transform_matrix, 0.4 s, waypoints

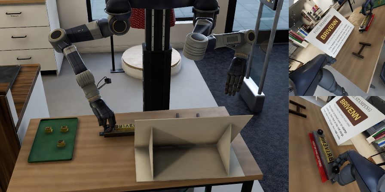R 420 -282 42, 0 0 -100, 77 64 0, 17, tips 14 30 124, 24 62 125, 6 62 125, -10 41 58, -21 40 53. L 317 300 163, 0 0 -100, -86 50 0, 96, tips 15 12 123, 21 -106 124, 4 -106 125, -13 -107 122, -28 -104 102. Base. Camera 1561 -200 927, -84 6 -54, 8 100 -1
right matrix: -0.641 0.767 -0.001 0.420 0.767 0.641 0.001 -0.282 0.001 0.000 -1.000 0.042; gripper: 0.017; thumb: 0.014 0.030 0.124; index: 0.024 0.062 0.125; middle: 0.006 0.062 0.125; ring: -0.010 0.041 0.058; little: -0.021 0.040 0.053
left matrix: -0.502 -0.865 0.002 0.317 -0.865 0.502 -0.001 0.300 0.000 -0.002 -1.000 0.163; gripper: 0.096; thumb: 0.015 0.012 0.123; index: 0.021 -0.106 0.124; middle: 0.004 -0.106 0.125; ring: -0.013 -0.107 0.122; little: -0.028 -0.104 0.102
base: 0.000 0.000 0.000

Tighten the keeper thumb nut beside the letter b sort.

right matrix: -0.352 0.936 -0.006 0.421 0.936 0.352 -0.002 -0.282 0.000 -0.007 -1.000 0.040; gripper: 0.001; thumb: 0.019 0.061 0.111; index: 0.021 0.047 0.119; middle: 0.005 0.047 0.118; ring: -0.010 0.041 0.057; little: -0.021 0.042 0.051
left matrix: -0.502 -0.865 0.001 0.318 -0.865 0.502 -0.002 0.301 0.001 -0.002 -1.000 0.163
